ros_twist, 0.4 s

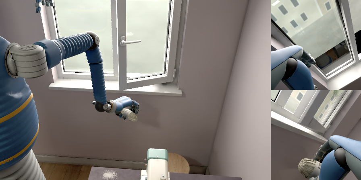R 579 -637 913, 30 -28 -91, 66 -63 41, 54, tips 27 34 197, 37 113 200, 7 115 199, -22 119 193. L 644 -113 1656, 0 0 -100, -100 0 0, 154, tips 26 17 196, 37 -167 199, 7 -168 200, -22 -169 194. Camera -833 -796 1975, 85 6 -52, 8 -100 1

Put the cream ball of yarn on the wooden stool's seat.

right_twist: {linear: {x: -0.047, y: -0.220, z: -0.073}, angular: {x: -0.01, y: 0.00, z: -0.21}}
right_gripper: {position: 0.039}
right_thumb: {thumb_x: 0.000, thumb_y: 0.000, thumb_z: 0.000}
right_index: {index_x: 0.000, index_y: 0.000, index_z: 0.000}
right_middle: {middle_x: 0.000, middle_y: 0.000, middle_z: 0.000}
right_ring: {ring_x: 0.000, ring_y: 0.000, ring_z: 0.000}
left_twist: {linear: {x: 0.000, y: 0.000, z: 0.000}, angular: {x: 0.00, y: 0.00, z: 0.00}}
left_gripper: {position: 0.154}
left_thumb: {thumb_x: 0.000, thumb_y: 0.000, thumb_z: 0.000}
left_index: {index_x: 0.000, index_y: 0.000, index_z: 0.000}
left_middle: {middle_x: 0.000, middle_y: 0.000, middle_z: 0.000}
left_ring: {ring_x: 0.000, ring_y: 0.000, ring_z: 0.000}
